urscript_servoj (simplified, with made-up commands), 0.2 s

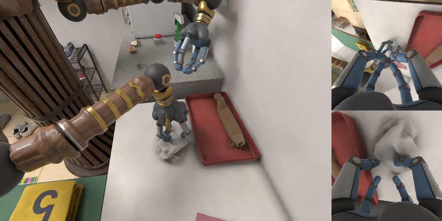R joints 35 80 -91 102 71 -83 -85, 718 -73 871, 19 6 -98, -88 45 -14, 62, tips 0 -41 179, 41 0 179, 0 41 179, -40 0 179. L joints 47 91 -86 90 130 -76 -68, 697 112 1059, -20 -64 -74, 22 71 -67, 31, tips 0 25 179, 26 0 179, 0 -25 179, -25 0 179. Torso joints 252. Base. Camera 834 -444 1419, -26 62 -74, 94 33 -5
right: servoj([0.6062, 1.4025, -1.5965, 1.7876, 1.2474, -1.4499, -1.4888])
right: rq_move(174)
right: set_thumb([0.000, -0.041, 0.179])
right: set_index([0.041, 0.000, 0.179])
right: set_middle([0.000, 0.041, 0.179])
right: set_ring([-0.040, 0.000, 0.179])
left: servoj([0.8230, 1.5947, -1.5008, 1.5635, 2.2652, -1.3297, -1.1886])
left: rq_move(214)
left: set_thumb([0.000, 0.025, 0.179])
left: set_index([0.026, 0.000, 0.179])
left: set_middle([0.000, -0.025, 0.179])
left: set_ring([-0.025, 0.000, 0.179])
set_torso([0.252])
set_base([0.000, 0.000, 0.0000])

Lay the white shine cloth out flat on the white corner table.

right: servoj([0.6110, 1.3957, -1.6034, 1.7918, 1.2298, -1.4382, -1.4899])
right: set_ring([-0.041, 0.000, 0.179])
set_base([0.000, 0.000, 0.0003])
